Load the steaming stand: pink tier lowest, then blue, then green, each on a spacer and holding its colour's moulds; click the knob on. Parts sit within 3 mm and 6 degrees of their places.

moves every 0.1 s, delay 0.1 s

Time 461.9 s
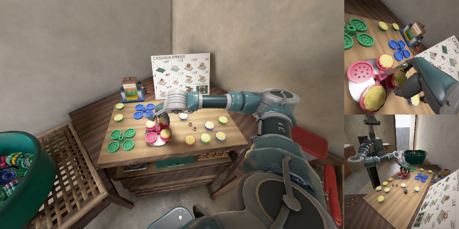C545 R489613353508600505438501579047t515515624i524577625m507578625r490543556l478542551e584560322 E472546

R500507497e502499499
R500510497
R500512498t501511499i500495500m500494499
R499509499t500504500i500498500m500498500
R499504499t500499500i500501500m500501500
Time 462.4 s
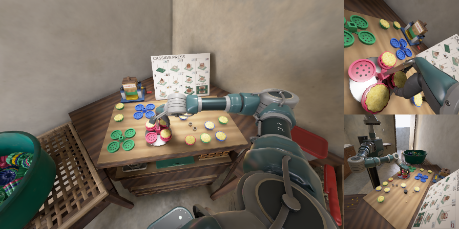C545 R489617353508600505438501579048t515515624i524577626m507578625r490543556l478542551e584561322 E472546

Rt500499500m500501500
Rt500498500i500502500m500502500
Rt500498500i500503500m500502500
R500500499t500495500i500507500m500506500r500499501l500499501
Rt500496500m500505500r500499502
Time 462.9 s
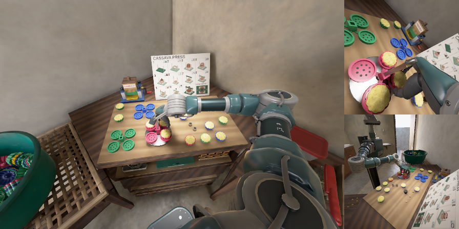C545 R489618353508600505438501579054t515512625i524580626m507581625r490543556l478541551e583561322 E472546

Ri500504500r500498506l500499504
Rr500499504
R500495498m500501500r500497504l501499506
R500487498r500498503
R505478495501498500500r500499503l501499504
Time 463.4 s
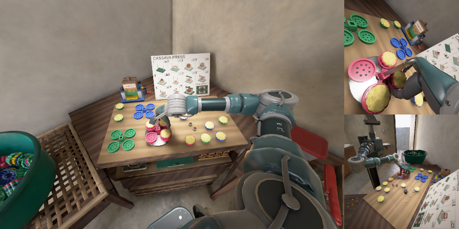C546 R489617353508600505438501579062t515508625i524585626m507585625r490540562l478540556e583561322 E472546

R515471489502493499500r500500502l500500502
R528472482502488498500r500500502
R539477476503484497500r500501501l500500501
R545487472503481497500r500501501
R547496469503480497500r500501501
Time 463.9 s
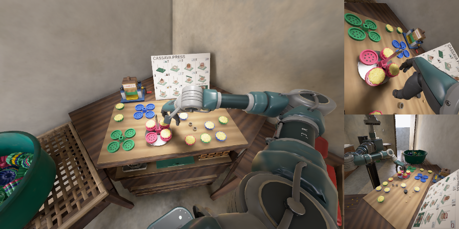C546 R502605346509599511425500567062t515508625i524585626m507586625r490539565l478539559e595556313 E472546

R541505471503482497500
R530510477503486498500
R520513482502489498500
R517514485501491499500
R515516486501492499500e510484475
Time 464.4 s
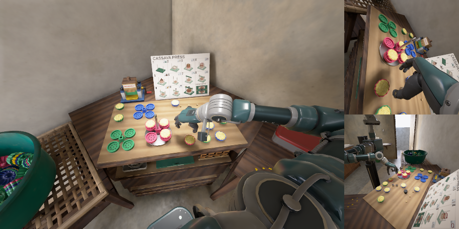C545 R518608335509598518411500545062t515508625i524585626m507586625r490540566l479539560e612551289 E472546

R513519487501494499500e506478483
R508519490501496499500e501481493
R503514495
R499508498500499500500
hold
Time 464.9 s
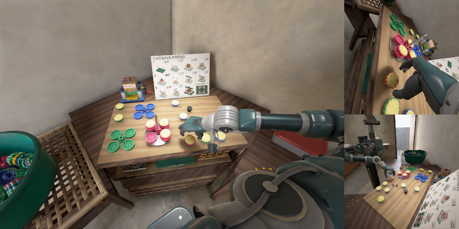C545 R523616331508598520408500538062t515508625i524585626m507586625r490540566l479539560e614544283 E472546

R499501499
hold
hold
R499506500
R499513500
R499518500
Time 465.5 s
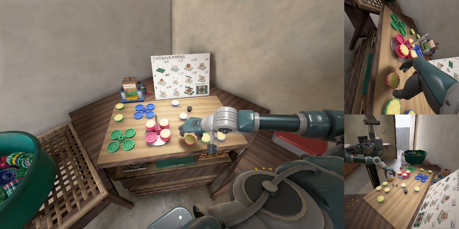C545 R523618331508598520407500538062t515508625i524585626m507586625r490540566l479539560e614545284 E472546

R500519499t500501500i500499500m500499500
R499515498t501504500i499498500m500498500l500500499
R499510498t500501500i500499500m500499500l501500500
R499504499t501504500i500498500m500497500
Rt500499500i500501500m499500500
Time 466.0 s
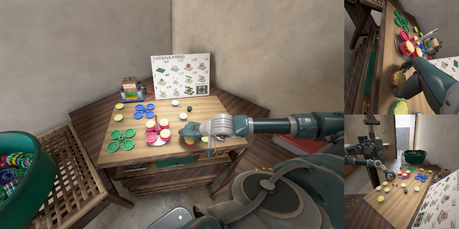C545 R523626331508598519407500538059t515510625i524584626m507584625r490540566l479539559e613547287 E472546

hold
Rt500502500i500498500m500497500
Rt500504500i500496500m500495500
hold
Rt500504500i500495500m500495500
Rt500499500i500495500m500499500
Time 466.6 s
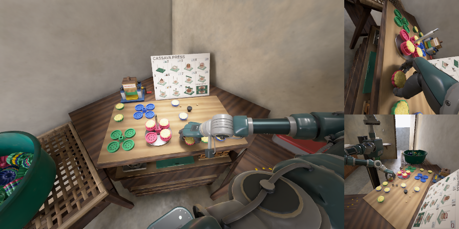C545 R523626331508598520407500538052t515513625i524581626m506580625r490540566l479539560e613547287 E472546

Ri500495500
Rt500501500i500499500m500499500
Rt500508499i500498499m500496499r500500499l500500499
Rt501514498i499496499m500494498r500500497l500500497
Rt501516498i499493499m500493498
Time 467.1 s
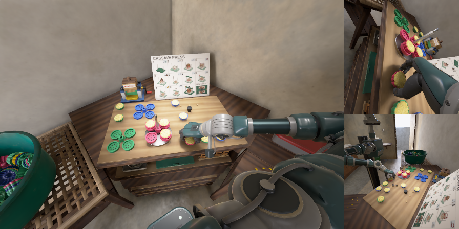C545 R523626331508598520407500538050t515513624i524577625m506578625r490540565l479539559e613547287 E472546

R499499499r500500497
R498492501t500515498i499492499m500492498r500500497l501500498
R496485504l501501498
R493483505m500492499r500500497l501501498
R492484506r500500497l500500498
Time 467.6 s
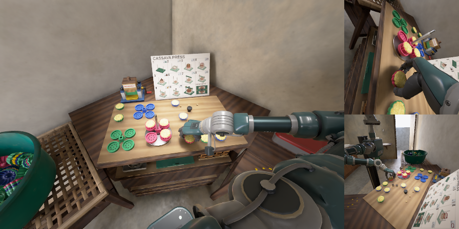C545 R522622332508598520407500538048t515514624i524577625m506578625r490540561l479540555e613546287 E472546

R492486506500499500500
R493486506t501515498r500501497l500500498
R493486506
R493485506e496494505
R492486506501499500500r499501499l500501499e495487507
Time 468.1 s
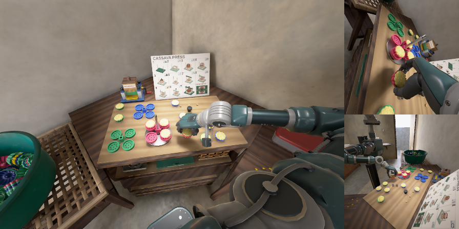C545 R518615336508598520407500537048t515514624i524577625m506578625r491541557l479540552e612548289 E472546

R491486506e494482509
R491485506500499500500e493483509
R491483506500499500500r500502499l500501499e493481508
R490484506e491480509
R490484506501499500500e491477508
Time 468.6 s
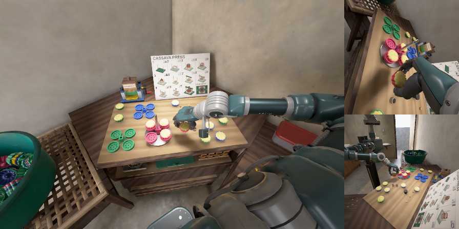C545 R515608339508598520406500535048t515514624i524577625m506578625r490542556l478541551e609541293 E472546

R489483506501498500500e489474508
R487480506e487470508
R484477506500498500500e482463509
R483476506e474447506
R482476506500498500500e465435501
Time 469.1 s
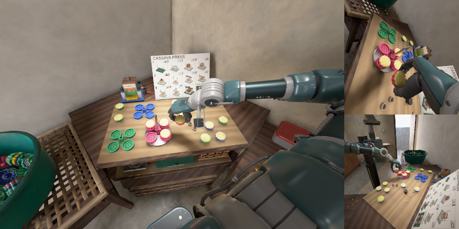C545 R509599343508598520406501533048t515514624i524577625m506578625r490543556l478542551e602527298 E472546

R479475502e473456501
R477475499501498501500e494501508
R476476495500498501500e508532516
R473476487500498501500e498516515
R466478477500498500500e480485511
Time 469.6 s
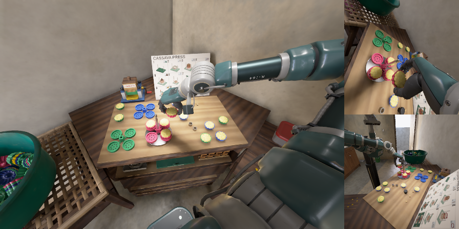C545 R498586343506598520405500530048t515514624i524577625m506578625r490543556l478542551e594515302 E472546

R460486467501497500500
R460498465500497500500
R466509474500497500500
R471518486
R476530497500498501500
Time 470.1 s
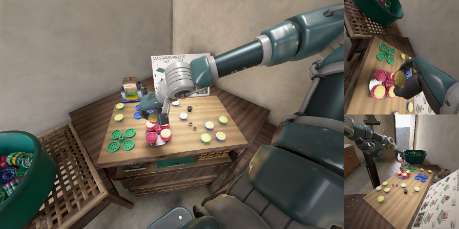C545 R481584330506598521403501526048t515514624i524577625m506578625r490543556l478542551e578503308 E472546

R481541504500497501500
R488548506500497501500
R493549504500497501500
R497540501
R499528500
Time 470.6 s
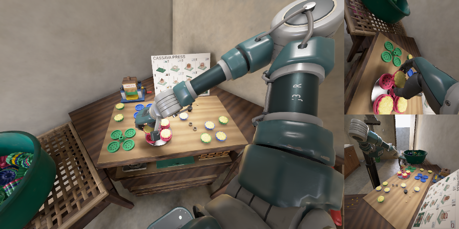C546 R474606332505598521402500521048t515514624i524577625m506578625r490543556l478542551e565511321 E472546

R499516499
R500510498
hold
R500501499
hold
